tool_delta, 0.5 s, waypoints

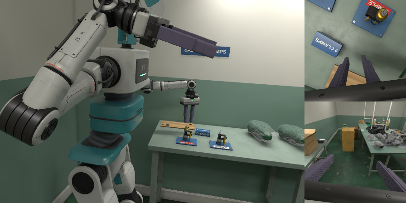R 130 -18 492, 93 29 -21, -25 11 -96, 128. L 276 449 1419, 1 100 -1, -91 0 -41, 36. Base. Camera 1285, 1 22 97, 100 -5 0

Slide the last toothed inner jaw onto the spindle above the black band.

R500500500 L410530521512521399500 B500500500
